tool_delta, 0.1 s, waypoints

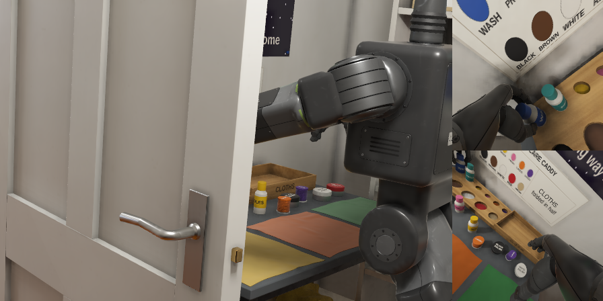R 321 349 1941, 0 100 0, -80 0 59, 96, tips 15 -12 123, 21 106 124, 4 106 125, -13 107 122, -28 104 102. L -236 462 1726, 2 100 0, 71 -1 -71, 33, tips 15 -23 124, 23 -71 125, 6 -69 125, -10 -43 56, -22 -42 51. Base. Camera 537, 2 20 98, 100 -8 0

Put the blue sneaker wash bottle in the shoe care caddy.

R500499500500500500500 L500500500501500501486t499500500i500501500m500501500r500500500l501500501 B500500500
